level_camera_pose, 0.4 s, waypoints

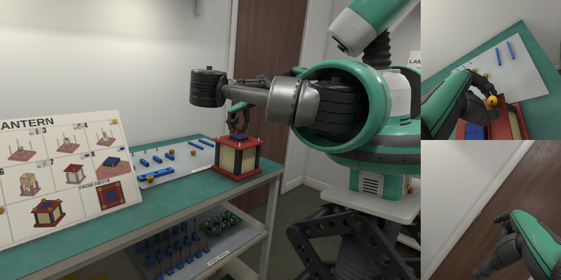R 400 86 1273, -40 76 51, -47 -65 60, 72, tips 16 -12 123, 15 106 123, 6 44 74, -10 40 66, -21 39 59. L 127 258 973, 2 100 1, 82 -1 -57, 24, tips 15 -27 124, 24 -66 126, 7 -66 126, -9 -40 65, -22 -39 59. Base. Camera 416, 1 30 95, 100 -4 0
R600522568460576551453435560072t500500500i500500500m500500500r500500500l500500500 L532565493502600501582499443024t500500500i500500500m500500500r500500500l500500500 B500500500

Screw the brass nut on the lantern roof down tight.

L532565493501600499589499455005t501491498i500507499m500506498r500499499
